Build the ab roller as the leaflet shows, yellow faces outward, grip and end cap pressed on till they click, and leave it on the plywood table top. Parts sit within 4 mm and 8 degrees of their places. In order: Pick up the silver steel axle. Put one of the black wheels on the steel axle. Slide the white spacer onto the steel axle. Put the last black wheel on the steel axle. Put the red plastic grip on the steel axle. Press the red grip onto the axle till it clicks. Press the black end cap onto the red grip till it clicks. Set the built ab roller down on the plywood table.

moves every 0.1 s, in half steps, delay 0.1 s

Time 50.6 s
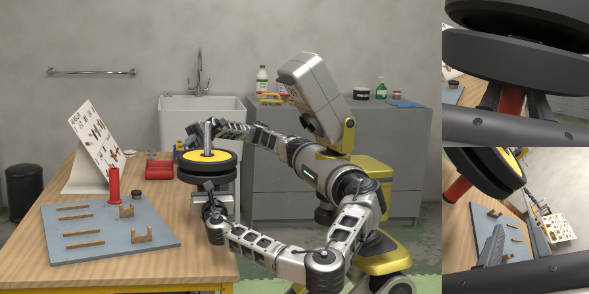C515 R475601625467516407454411501033e539611729 L492612589484474595599500516033e557629492

R449522525499516467500
R448522526499516467500
R448522526499518467500
R450522526498518468500e484492491 Le500502500
R450524526496518466500
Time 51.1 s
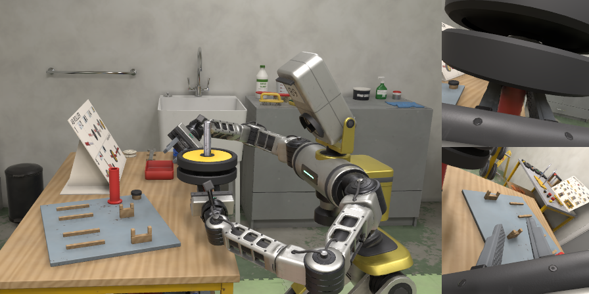C515 R461607632459527413429430511033e535611727 L492612589484474595599500516033e557629492

R449524528496518466500
R449526528498518468500
R449526528498518468500
R449528528498518468500
R450530529498518468500
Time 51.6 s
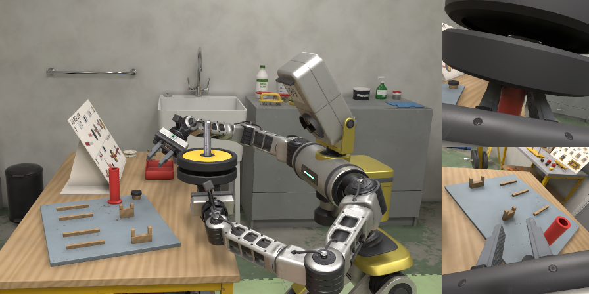C515 R447614639456538419414456527033e530610723 L492612589484474595599500516033e557630492

R448530530495518467500
R447530529495518467500
R449534528498518468500
R449536525499518470500
R453538520498516475500
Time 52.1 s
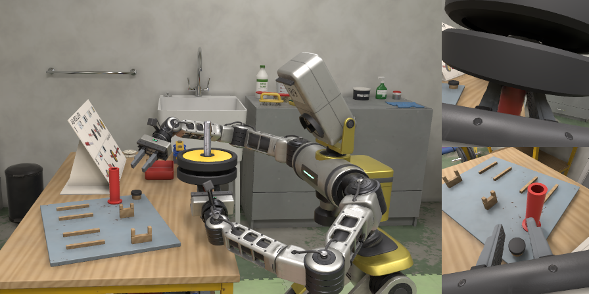C515 R432623647456549424411485542033e521610717 L492612589484474595599500516033e557630492

R461538510498512482500
R475528502499508488500
R489512498
R497502499
hold
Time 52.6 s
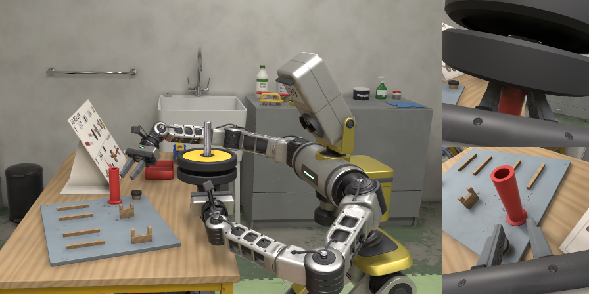C515 R424631649458554428414500550033e515610711 L492612589484474595599500516033e557630492

hold
hold
R493512486500500500531
R485526471
R481536462
R480536460
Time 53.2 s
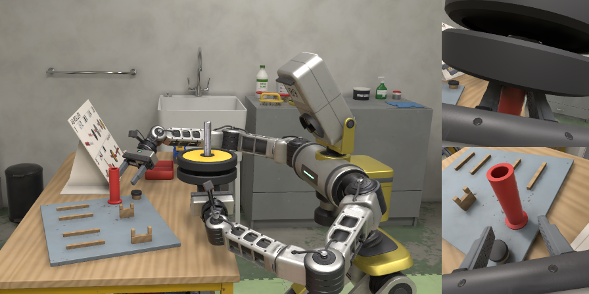C515 R421635645457555428414500551064e512612707 L492612589484474595599500516033e557630492

R480536460500498500500
R481534462
R483528468500500500500
R488522475
R494512487
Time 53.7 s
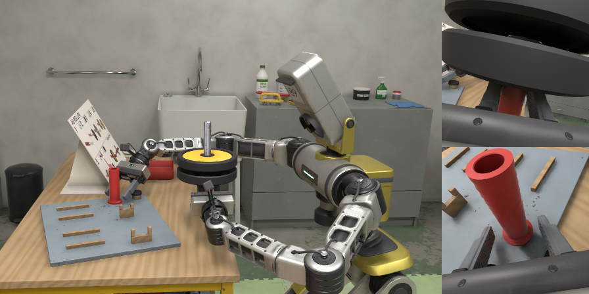C515 R416644636458555427413500550064e508615701 L492612589484474595599500516033e557630492

hold
hold
hold
R500500500500500500460
R500500500500500500460e500494500
R502500499500500500460e501494502
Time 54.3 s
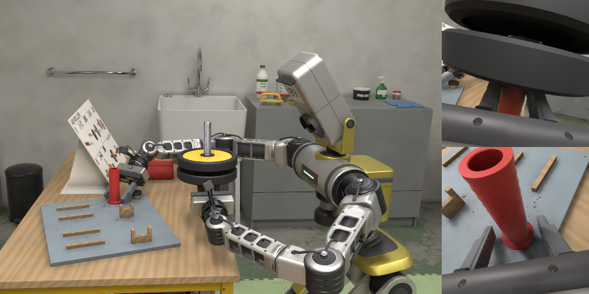C515 R416645635458555428413500550046e507615699 L492612589484474595599500516033e557629492

R502498499500500500490e501496502
R500496500500500500490
R500484500500500500490
R500468500
R500454500
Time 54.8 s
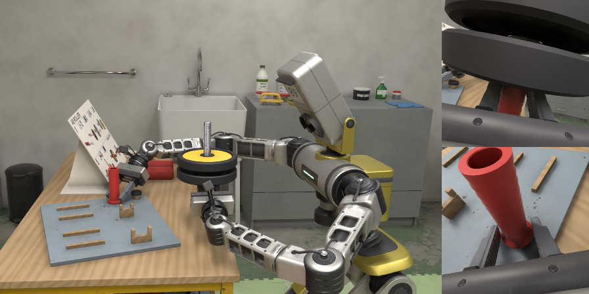C515 R416643635458555428413500550045e507614699 L492612589484474595599500516033e557630492

R502444499
R512432492500494500500
R523424484498490501500
R537418473498484501500
R550416464497478499500
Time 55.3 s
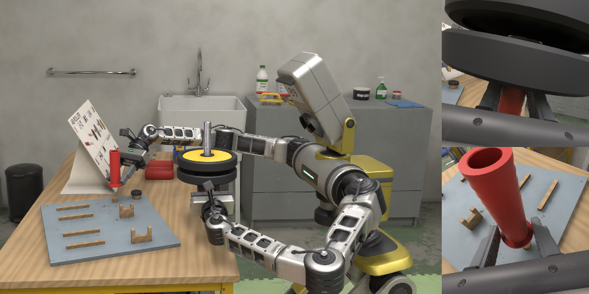C515 R418627633461554426412500547045e507608699 L492612589484474595599500516033e557630492

R560418457497476499500
R565424456498474501500
R567426457498474501500
R571428454497472499500
R571430454497472499500e498470487
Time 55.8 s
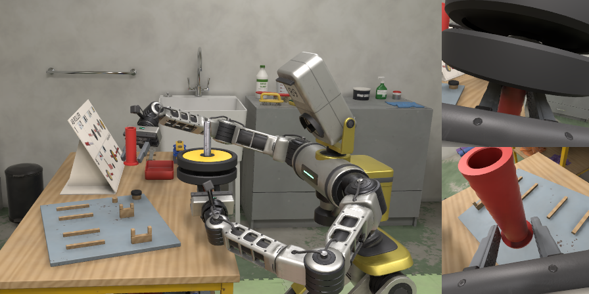C515 R434606622478553418403500526045e507600698 L492612589484474595599500516033e557630492

R572432456498474501500e498466487
R573434455500476500500
R576434456500476500500
R575436457500476500500
R577436457500476500500
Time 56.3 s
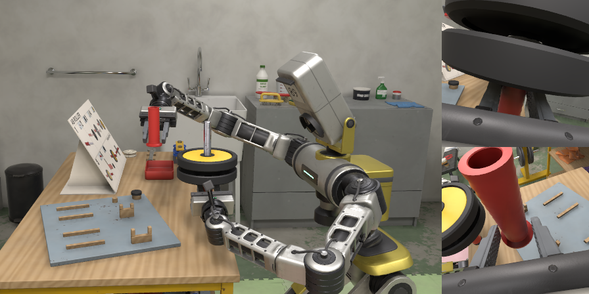C515 R454587610498552415400500502045e507592694 L492612589484474595599500516033e557629492

R577438457500478500500
R577440457500480500500
R578442454500480500500
R578442454500482500500
R575446457502484499500
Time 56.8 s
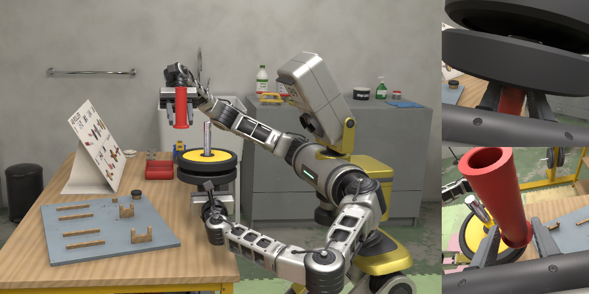C515 R475571598515553416402500482045e506584687 L492612589484474595599500516033e557629492

R570452457502486499500
R554466458501490502500
R539478464501494502500e506476477
R520488479e505484487
hold
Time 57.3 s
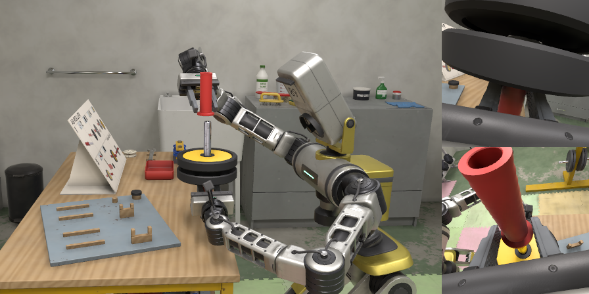C515 R492559586525555420404500471045e507575678 L492612589484474595599500516033e557630492

hold
hold
R501508502499498498500
R501516504
R501520504498498501500
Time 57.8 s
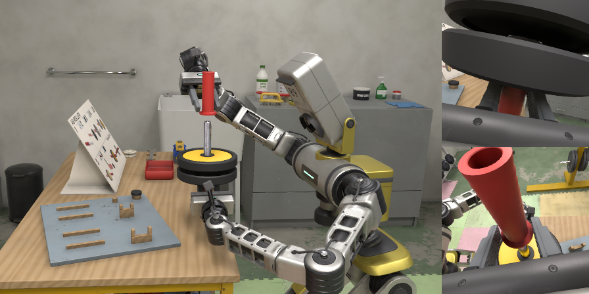C515 R492560585525554420405500470045e507576678 L492612589484474595599500516033e557630492

R502518503
R501516502
R501516502
R500514500
R500512500
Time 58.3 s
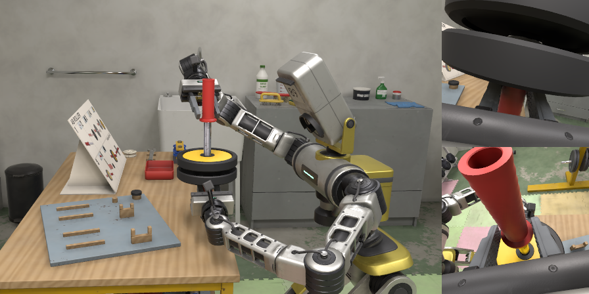C515 R493565586526554420405500469045e506579681 L492612589484474595599500516033e557630492

R500508500
hold
hold
R503518501
R503540501
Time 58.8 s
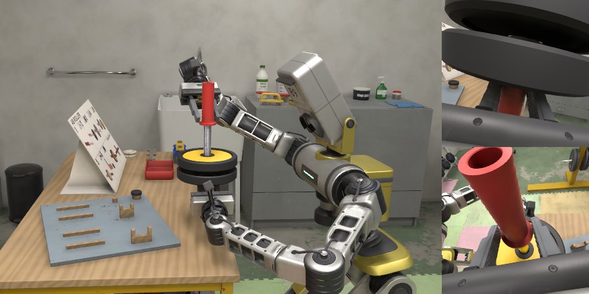C515 R492567586525554420405499469045e506581682 L492612589484474595599500516033e557630492

R500554500
R500558500
R502558499
R503554501
R501540502e501514516
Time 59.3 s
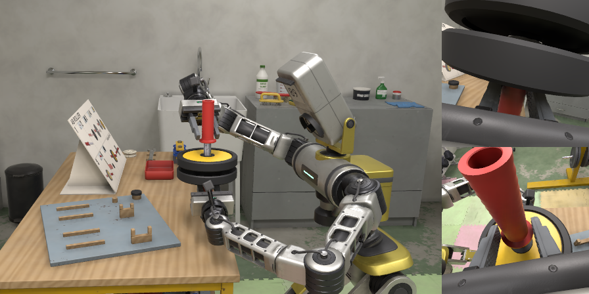C515 R493582586525554420405499470045e504589688 L492612589484474595599500516033e557630492

R500528500
hold
R500504500
hold
hold
R503500501500502500510
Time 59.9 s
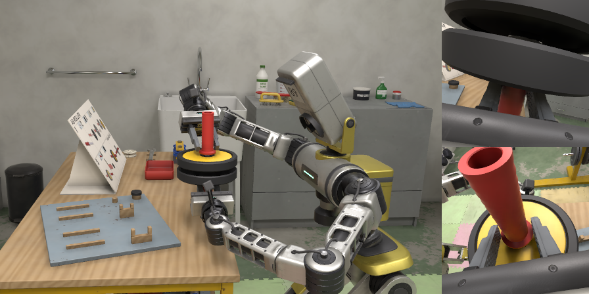C515 R493587586526554420405500469045e504590689 L492612589484474595599500516033e557629492

R503500501500502500508
hold
hold
R500498500
R499494498
R501494497
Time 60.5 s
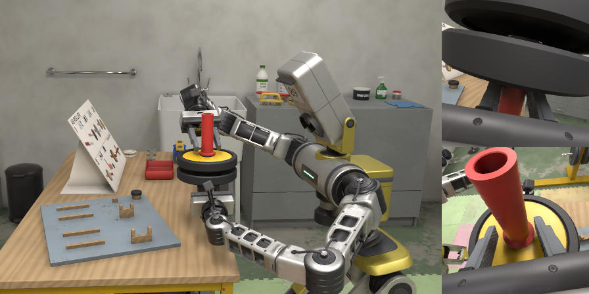C515 R493587586525554419405500470053e505590689 L492612589484474595599500516033e557629492

hold
hold
R500500500500500500460
R500500500500500500460
R503500501500500500460
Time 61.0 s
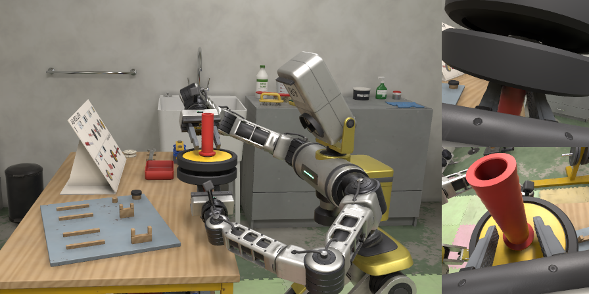C515 R493586586525554419405500470033e505590689 L492612589484474595599500516033e557629492

R503500501500500500490
R500500500500500500490
R500500500500500500490
hold
R503506501
R502512499502498499500
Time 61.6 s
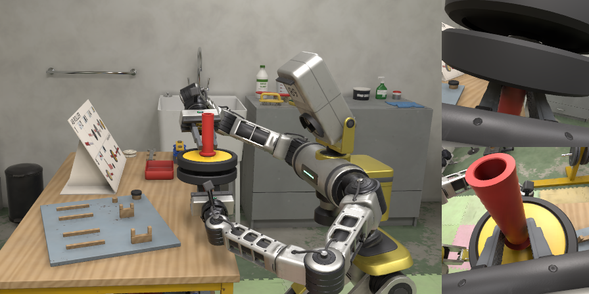C515 R493586586525554419404499470032e505590689 L492612589484474595599500516033e557629492

R500518500
R500522500
R503526501
R502530499504500499500
R501534497
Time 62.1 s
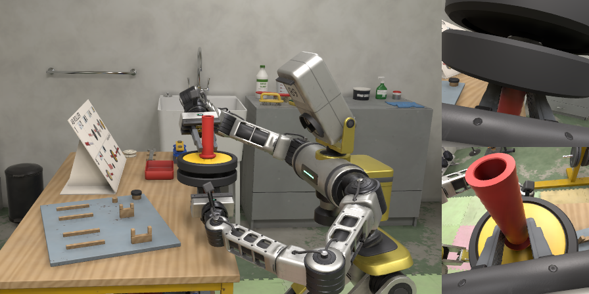C515 R493588586525552419405499470032e505592690 L492614589485476596599500516032e557629492

R502534499
R502532499507500500500
L499478503507500503500
R501520497
R501510497
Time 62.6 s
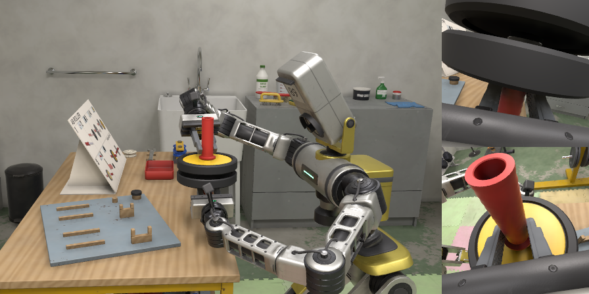C515 R493589586525552418405499470032e505593691 L492615589485476596599500516033e557629492

R503502498
R502496499
R500492500
R500488500
hold
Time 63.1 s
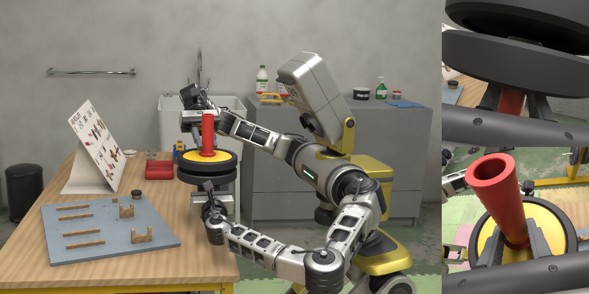C515 R493587586525554420405500470032e504590689 L492612589485474595599500516033e557629492

hold
hold
R501494502501500497524
R501494502
hold
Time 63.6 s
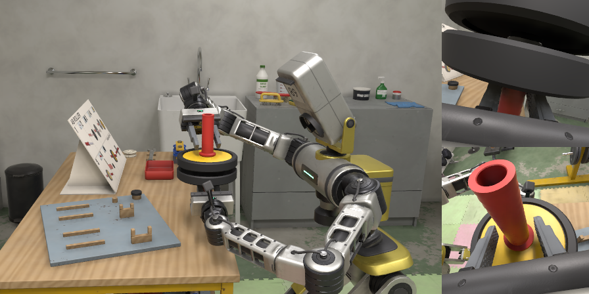C515 R493585586525554420405500470056e504590688 L492612589485474595599500516033e557630492

hold
R499496506
R494490516
R491480530
R488474539
R479478551501504502500
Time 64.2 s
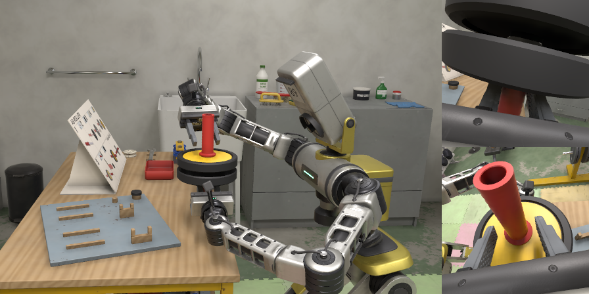C515 R491582590526554420405501470056e505589690 L492612589485474595599500516033e557630492

R462494565502510503500
R449514571504516502500e519510543
R441536569504522499500e523514548
R438548566507526500500
R438552566507528500500
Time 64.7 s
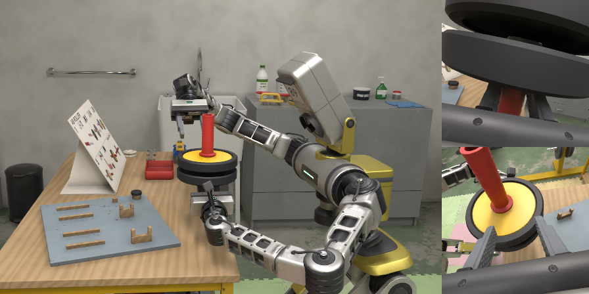C515 R480584606515557419402500482056e510591699 L492612589485474595599500516033e557630492

R440554565506528501500
R441556567506528501500
R441556567507528500500
R441556567507528500500
R442554568507528500500
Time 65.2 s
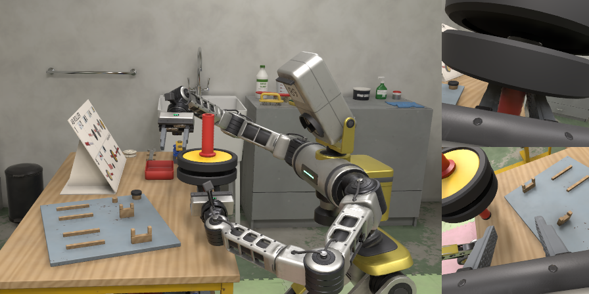C515 R464599624494561421400501508056e516597710 L492612589485474595599500516033e557630492

R443554570506528498500
R443554570506528498500
R445556569506526498500
R447556565506526498500e513508513
R449556561506524498500
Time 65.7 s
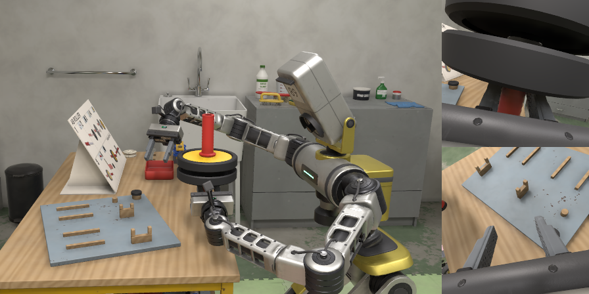C515 R446616645474566430406501535056e521603716 L492612589485474595599500516033e557630492

R457548546504520499500
R468546524502514499500
R481532511502508499500
R492514503
hold
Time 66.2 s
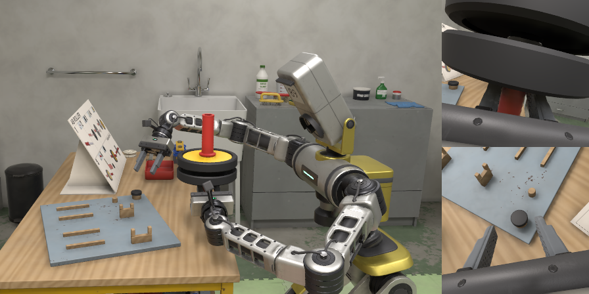C515 R438627653466569436412501548056e521605717 L492612589485474595599500516033e557630492

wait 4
R502498499
hold
hold
hold
R493514490498500501500
R488530479499502503500
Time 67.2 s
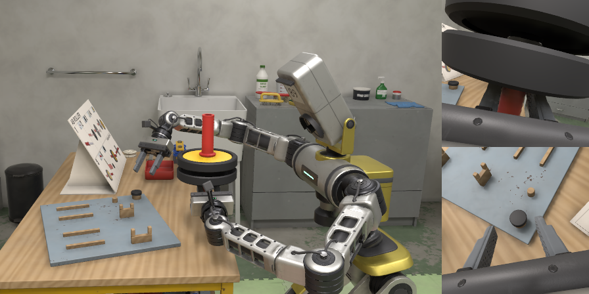C515 R437628653465568436412501548056e521605716 L492612589485474595599500516033e557630492

R485540474499502503500
R485540474
R486540476498500501500
R487538477
R489534481
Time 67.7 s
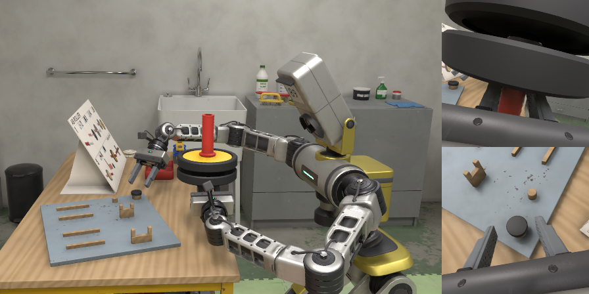C515 R434637647464567435413500549056e518608714 L492612589485474595599500516033e557630492

R493526486
R497514492
hold
hold
hold
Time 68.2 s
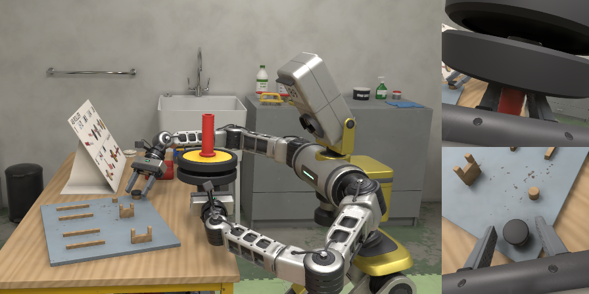C515 R432643643464567435413500549056e516610712 L492612589485474595599500516033e557630492

R500500500498500501460
R500500500498500501460
R501500502500500500460
R501498502500500500490
R500490500500500500490
R500476500501500502490
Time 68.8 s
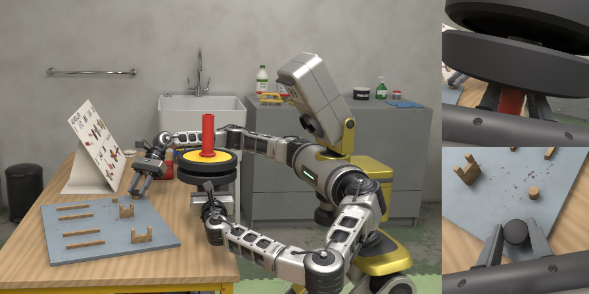C515 R432643644464567435413500549034e516610712 L492612589485474595599500516033e557630492

R500462500
R502450499500500500500
R505438494500498500500
R513428487500494500500e494466492
R523422477500490500500e493466490
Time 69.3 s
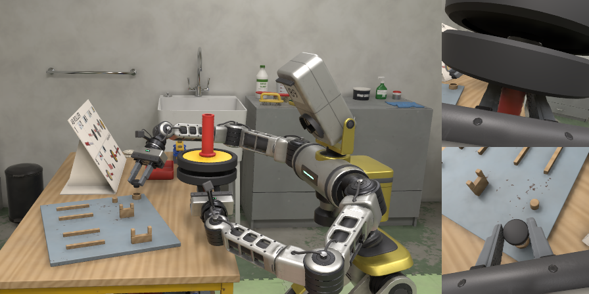C515 R433630643464567435412499548034e516605711 L492612589485474595599500516033e557630492

R534416465500488500500e496472491
R543418456498484501500e495472489
R548418450498482501500
R552422448499482498500
R555424446499482498500
